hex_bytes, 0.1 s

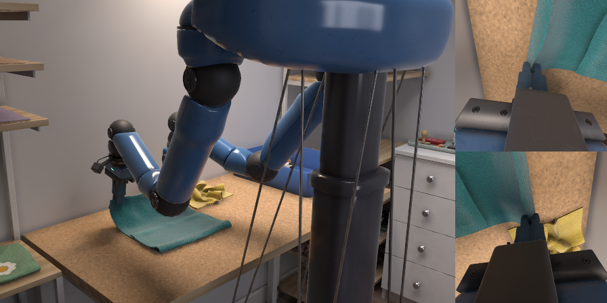R -177 523 1522, -11 99 12, -68 -16 71, 5. L -333 523 1373, -11 99 11, 68 16 -71, 4. Base. Camera 615, 0 26 97, 100 -1 0

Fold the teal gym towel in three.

7F879679E7AB7FE7FDFFF80B8687A484C7F2802FFF800800800
